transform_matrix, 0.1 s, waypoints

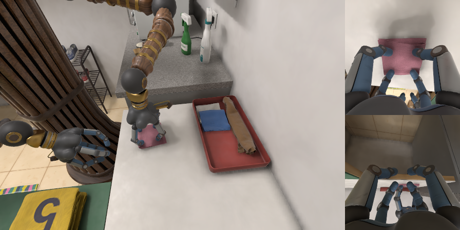R 410 -228 829, 56 39 -73, 3 87 49, 43, tips 0 -31 179, 32 0 179, 0 31 179, -31 0 179. L 562 -91 842, 0 0 -100, 98 -18 0, 79, tips 0 49 179, 50 0 179, 0 -50 179, -48 -1 179. Base. Camera 834 -444 1419, -26 62 -74, 94 33 -5
right matrix: -0.826 0.032 0.562 0.410 0.297 0.873 0.387 -0.228 -0.479 0.487 -0.731 0.829; gripper: 0.043; thumb: 0.000 -0.031 0.179; index: 0.032 0.000 0.179; middle: 0.000 0.031 0.179; ring: -0.031 0.000 0.179
left matrix: 0.183 0.983 0.001 0.562 0.983 -0.183 0.000 -0.091 0.000 0.001 -1.000 0.842; gripper: 0.079; thumb: 0.000 0.049 0.179; index: 0.050 0.000 0.179; middle: 0.000 -0.050 0.179; ring: -0.048 -0.001 0.179
base: 0.000 0.000 0.000

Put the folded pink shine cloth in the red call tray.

right middle: 0.000 0.032 0.179
left matrix: -0.076 0.997 0.004 0.557 0.997 0.076 0.007 -0.097 0.006 0.005 -1.000 0.839; gripper: 0.082; thumb: 0.000 0.050 0.179; index: 0.051 -0.001 0.180; middle: 0.000 -0.051 0.180; ring: -0.052 0.000 0.180
base: 0.000 0.000 0.001
